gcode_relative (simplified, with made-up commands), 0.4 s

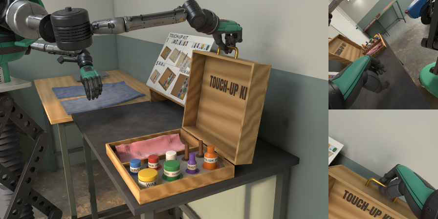R 477 -703 360, 49 7 -87, 85 -28 45, 0, tips 16 41 124, 25 52 126, 6 45 121, -10 40 63, -21 39 57. L 329 -102 134, -6 -13 -99, 39 91 -15, 27, tips 15 -26 124, 21 -68 125, 4 -67 125, -13 -68 121, -28 -70 109. Base. Camera -455 -1258 509, 70 64 -31, 66 -75 -3

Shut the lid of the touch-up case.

T1 G91 G1 X-10.5 Y6.4 Z2.7
T1 M100 (ring) 0.1 -0.1 -3.0
T1 M100 (little) 0.4 -1.0 -1.2
